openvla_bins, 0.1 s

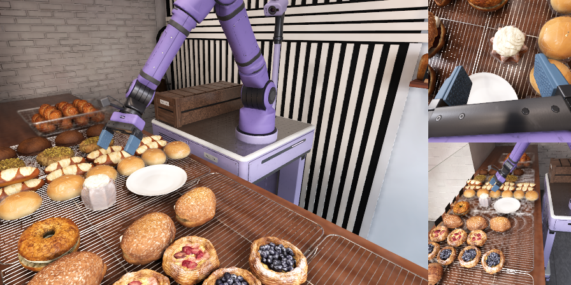R -292 12 785, -29 90 -32, -91 -16 38, 94. Camera 1400, -1 -92 -39

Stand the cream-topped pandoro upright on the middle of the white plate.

126 135 127 128 128 128 255
